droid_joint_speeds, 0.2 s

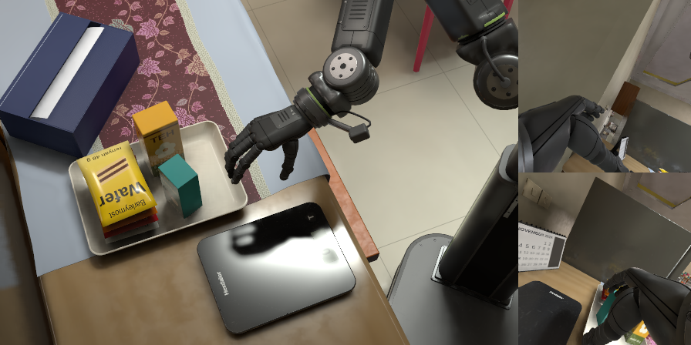R joints 38 134 -41 132 -128 43 -78, 394 -507 134, 45 -12 -89, 59 -71 39, 72, tips 12 -3 104, 17 81 106, 4 82 105, -11 82 102, -23 83 89. L joints 45 40 -8 142 -116 55 -89, 401 71 271, 7 -99 -13, -93 -2 -37, 81, tips 13 10 103, 18 -89 104, 3 -89 105, -11 -90 102, -24 -88 86. Torso joints 889. Camera 867 -301 1024, -46 -20 -86, -40 92 0

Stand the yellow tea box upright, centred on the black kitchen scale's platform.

[-0.26, -0.06, 0.28, -0.28, 0.26, 0.73, 0.49, 0.10, 0.000, 0.000, 0.000, 0.000, 0.000, 0.000, 0.000, 0.000, 0.000, 0.000, 0.000, 0.000, 0.000, 0.000, 0.000, 0.01, 0.00, -0.01, 0.00, -0.01, 0.01, 0.01, 0.00, 0.000, 0.000, 0.000, 0.000, 0.000, 0.000, 0.000, 0.000, 0.000, 0.000, 0.000, 0.000, 0.000, 0.000, 0.000, 0.000]
